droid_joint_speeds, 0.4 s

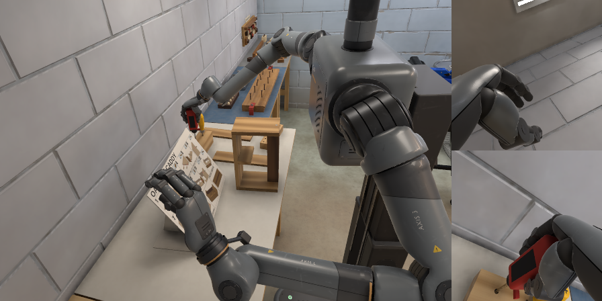R joints 36 81 -71 86 32 -25 81, 613 -504 213, 11 1 -99, 93 -35 10, 32, tips -2 21 120, 25 65 124, 6 74 125, -15 71 122. L joints -27 41 0 122 15 48 25, 459 293 504, 85 -51 8, 12 3 -99, 41, tips 17 -18 123, 26 -76 125, 6 -76 124, -15 -77 121. Torso joints 902. Base. Camera 257 723 892, 13 -81 -57, -99 -11 -8

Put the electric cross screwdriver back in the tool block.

[-0.12, -0.20, 0.05, -0.22, -0.18, 0.07, 0.07, 0.83, 0.000, 0.000, 0.000, 0.000, 0.000, 0.000, 0.000, 0.000, 0.000, 0.000, 0.000, 0.000, 0.00, 0.00, 0.00, 0.00, 0.00, 0.00, 0.00, 0.56, 0.000, 0.000, 0.000, 0.000, 0.000, 0.000, 0.000, 0.000, 0.000, 0.000, 0.000, 0.000, 0.000, 0.000, 0.000, 0.000]
